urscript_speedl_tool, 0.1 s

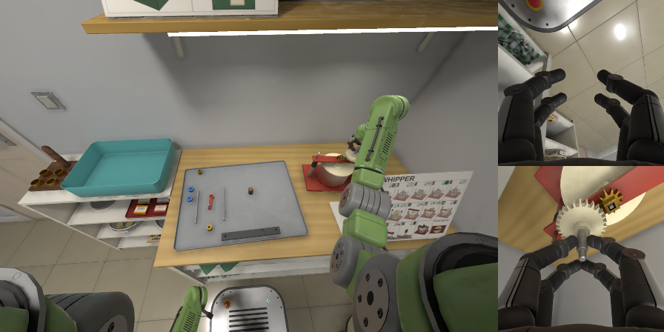R 481 530 546, 22 93 30, -81 0 58, 9, tips 19 -11 146, 18 14 147, -18 7 145, -18 -6 145. L -262 1072 3, -23 97 -11, -45 -21 -87, 40, tips 18 28 147, 18 -28 147, -18 -28 147, -18 28 147. Base. Camera 1618, 0 77 64, 100 0 0

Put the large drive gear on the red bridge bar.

speedl(in_tool([-0.006, -0.002, 0.008, 0.00, 0.00, 0.00]), a=5) # right
rq_move(255) # right
set_thumb([0.000, 0.000, 0.000]) # right
set_index([0.000, 0.000, 0.000]) # right
set_middle([0.000, 0.000, 0.000]) # right
set_ring([0.000, 0.000, 0.000]) # right
speedl(in_tool([0.000, 0.000, 0.000, 0.00, 0.00, 0.00]), a=5) # left
rq_move(175) # left
set_thumb([0.000, 0.000, 0.000]) # left
set_index([0.000, 0.000, 0.000]) # left
set_middle([0.000, 0.000, 0.000]) # left
set_ring([0.000, 0.000, 0.000]) # left
set_base([0.000, 0.000, 0.00])
